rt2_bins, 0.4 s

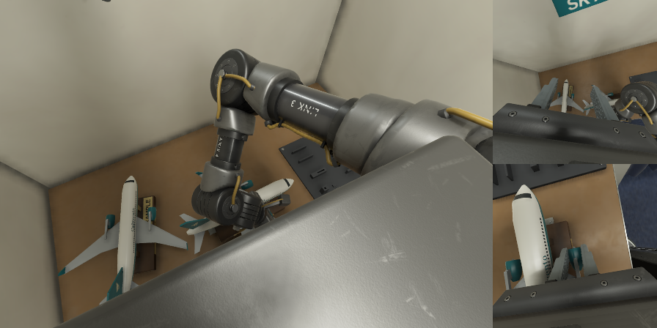R 269 -181 74, 3 -42 -91, -100 -5 0, 23. L 485 17 638, 50 5 -87, -37 -89 -26, 62. Base. Head -26 61. Camera 110 -29 766, 44 -21 -87, -44 -90 0

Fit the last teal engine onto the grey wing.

0 128 128 128 128 128 128 174 128 128 128 128 128 128 111 128 128 128 128 128
